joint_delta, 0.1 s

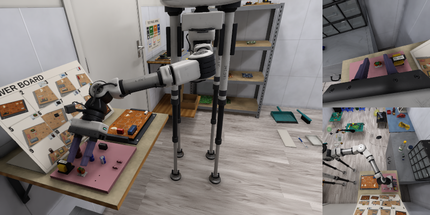R joints -4 93 99 79 133 64 -78, 895 -379 57, 74 -16 -66, -20 -98 1, 41. Torso joints 631. Base. Camera 1258 -48 437, -87 -16 -47, -15 99 -6

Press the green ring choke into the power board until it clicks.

R507497505493509506489500
